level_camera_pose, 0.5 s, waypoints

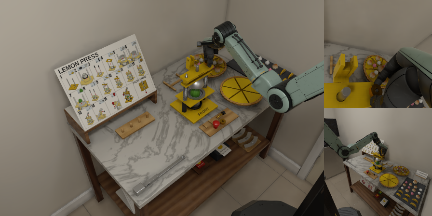R 209 854 1159, -1 100 0, -10 0 100, 10, tips 14 35 148, 21 76 150, 8 54 76, -14 52 67. Base. Camera 1116, -1 71 70, 100 1 0
R552714540499600500490500600010t500500500i500500500m500500500r500500500 B500500500

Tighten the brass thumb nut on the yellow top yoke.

R553713540500600500512500599000t513531489i504472489r500499500 B500500499
